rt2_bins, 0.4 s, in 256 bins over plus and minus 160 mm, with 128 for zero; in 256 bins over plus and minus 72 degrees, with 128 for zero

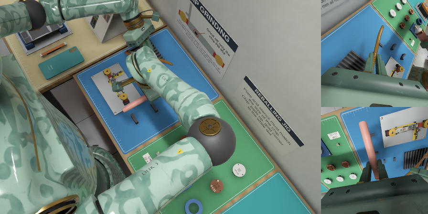R 388 40 142, 7 0 -100, 0 100 0, 19. L 485 182 96, 8 -65 -76, -87 -42 26, 9. Base. Camera 189 -283 990, 23 29 -93, 84 -55 3

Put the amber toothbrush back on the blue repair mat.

0 128 128 128 128 128 128 255 174 119 114 154 112 87 255 128 128 128
